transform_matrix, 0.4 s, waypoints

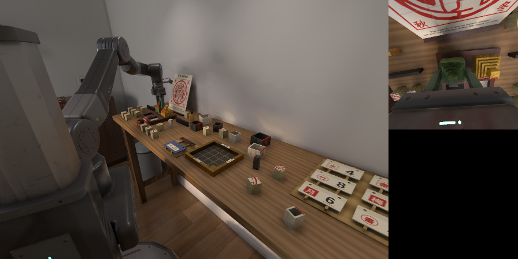R 678 -369 67, 0 0 -100, -98 -22 0, 58. Base. Camera -484 -179 396, 86 -31 -41, -36 -93 -6
matrix: 0.218 -0.976 -0.003 0.678 -0.976 -0.218 0.001 -0.369 -0.002 0.003 -1.000 0.067; gripper: 0.058
base: 0.000 0.000 0.000

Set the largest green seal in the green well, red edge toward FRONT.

matrix: 0.217 -0.976 -0.003 0.677 -0.976 -0.217 0.001 -0.367 -0.002 0.002 -1.000 0.048; gripper: 0.048
